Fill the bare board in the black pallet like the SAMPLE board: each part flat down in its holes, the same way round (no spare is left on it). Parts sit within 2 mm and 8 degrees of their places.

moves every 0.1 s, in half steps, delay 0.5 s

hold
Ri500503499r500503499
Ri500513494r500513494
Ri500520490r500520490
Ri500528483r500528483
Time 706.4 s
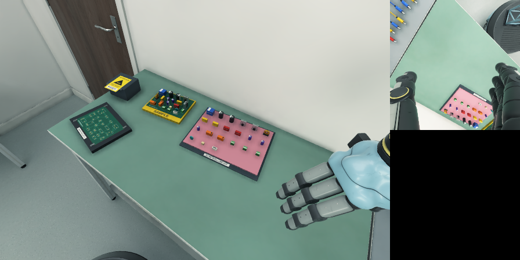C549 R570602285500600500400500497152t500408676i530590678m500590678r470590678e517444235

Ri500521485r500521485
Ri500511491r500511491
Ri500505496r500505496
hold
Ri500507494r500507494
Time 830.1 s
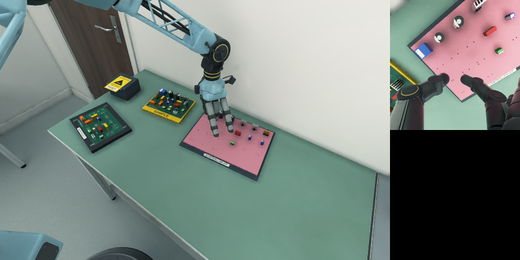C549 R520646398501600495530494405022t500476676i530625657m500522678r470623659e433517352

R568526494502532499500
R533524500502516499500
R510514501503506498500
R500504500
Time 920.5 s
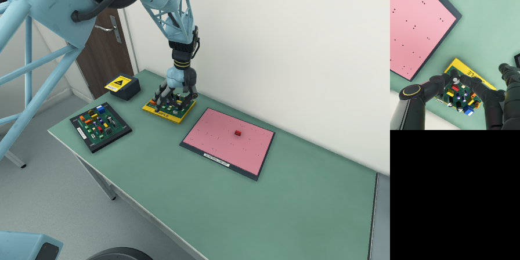C549 R481641410491600499401491486017t500479676i530595676m500519678r470604673e473505319

R356498505498508501500
R357504507499508503500r500495502
R363518506501510502500r500496502
R370532506501508502500
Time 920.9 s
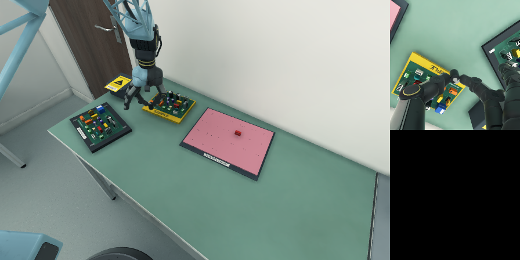C549 R449641411491600500401491494017t500479676i530595676m500519678r470602673e460497324

R397546503500506500500
R433554503500504500500
R465542501
R490522499
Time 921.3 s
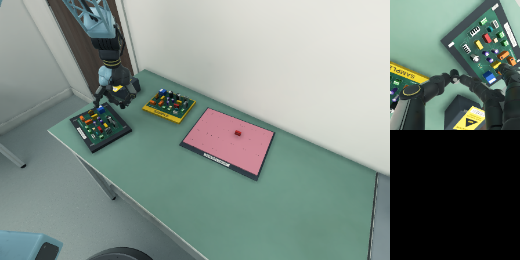C549 R418642413490600500400490501017t500479676i530595676m500519678r470597675e443493330

R499506498501500502500
hold
hold
hold
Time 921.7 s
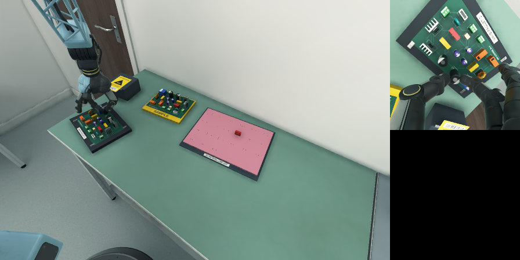C549 R398653413491600501401491506017t500479676i530595676m500519678r470595676e430497340

R502500499
R503504501500498500500
R504506502
R503506501500498500500
R502506499
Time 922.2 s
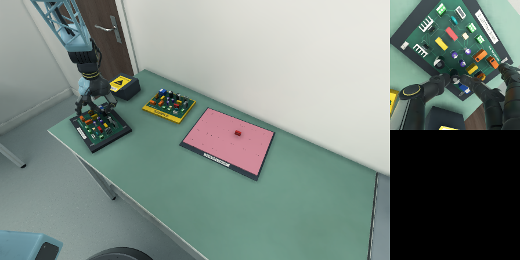C549 R397654413490599501401490506017t500479676i530595676m500519678r470595676e429498341

R500506500
R500506500
R500506500
R500508500
